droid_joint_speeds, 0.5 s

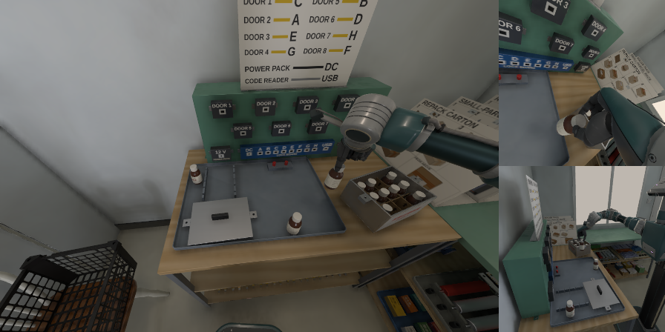R joints 110 62 -100 117 65 -94 90, 522 -266 227, -2 0 -100, 78 -62 -1, 11, tips 15 29 124, 15 65 125, 7 45 63, -10 42 56, -22 42 51. Torso joints 672. Base. Camera 136 -1 578, 73 3 -69, 4 -100 0

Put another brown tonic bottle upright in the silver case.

[-0.09, 0.25, 0.06, -0.48, -0.09, 0.25, -0.54, 1.00, 0.000, 0.000, 0.000, 0.000, 0.000, 0.000, 0.000, 0.000, 0.000, 0.000, 0.000, 0.000, 0.000, 0.000, 0.000, 0.000, 0.000, 0.000, 0.000]
